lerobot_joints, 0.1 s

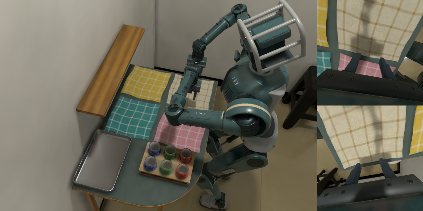R joints 97 76 -120 129 76 -71 -36, 317 -307 837, -1 0 -100, 100 2 -1, 54. L joints 71 -4 -92 94 71 -91 9, 319 -110 836, 0 0 -100, -100 -2 0, 55. Torso joints 371. Base. Camera 239 955 2064, 14 -61 -78, -97 -26 2
{"right_j1.pos": 96.9, "right_j2.pos": 76.4, "right_j3.pos": -120.0, "right_j4.pos": 129.3, "right_j5.pos": 76.3, "right_j6.pos": -71.3, "right_j7.pos": -36.2, "right_grip.pos": 49, "left_j1.pos": 70.8, "left_j2.pos": -3.5, "left_j3.pos": -91.5, "left_j4.pos": 94.4, "left_j5.pos": 70.6, "left_j6.pos": -91.2, "left_j7.pos": 9.2, "left_grip.pos": 50, "t1.pos": 370.9, "forward.pos": 0.0, "left.pos": 0.0, "turn_left.pos": 0.0}

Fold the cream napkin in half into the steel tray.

{"right_j1.pos": 97.4, "right_j2.pos": 76.8, "right_j3.pos": -119.6, "right_j4.pos": 129.7, "right_j5.pos": 77.0, "right_j6.pos": -72.1, "right_j7.pos": -36.4, "right_grip.pos": 49, "left_j1.pos": 71.2, "left_j2.pos": -3.6, "left_j3.pos": -91.1, "left_j4.pos": 94.8, "left_j5.pos": 71.0, "left_j6.pos": -91.6, "left_j7.pos": 9.4, "left_grip.pos": 50, "t1.pos": 346.2, "forward.pos": 0.0, "left.pos": 0.0, "turn_left.pos": 0.0}
